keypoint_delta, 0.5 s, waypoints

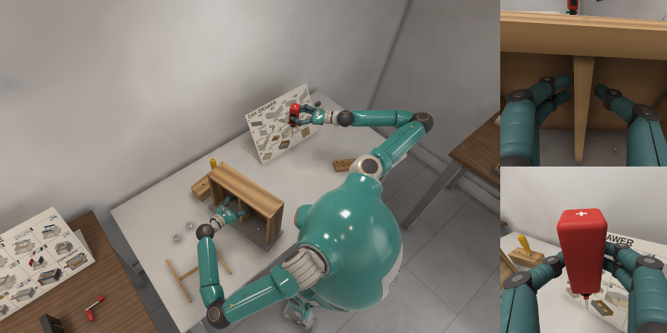R 195 1068 1101, -90 24 37, 38 -1 93, 35, tips 0 -26 144, 12 26 146, -12 26 146. L -48 1200 717, 62 20 76, 77 0 -63, 30, tips 0 23 145, 12 -24 147, -12 -24 146. Base. Camera 1403, -1 80 60, 100 2 0

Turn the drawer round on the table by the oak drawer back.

R500499500506500513495501486t500543475i500464484m500463482 L495499494505500497495500504t500503500i500499500m500499500 B500500500
